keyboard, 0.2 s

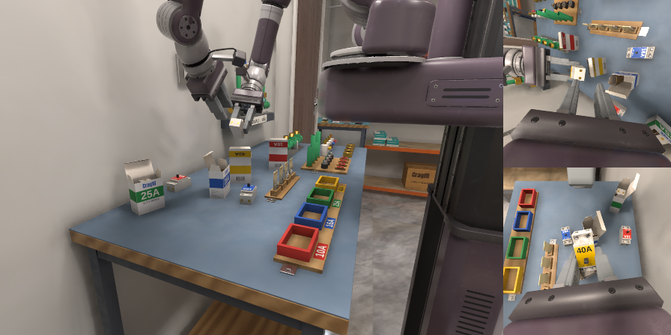R -36 97 767, -26 76 -60, -96 -11 27, 31. L -71 39 671, 28 73 62, -30 68 -67, 30. Base. Camera 1121, 0 28 96, 100 0 0

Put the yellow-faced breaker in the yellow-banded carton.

R> r1 s17 k5 e5 l3 x5 L> d2 r2 w1 i1
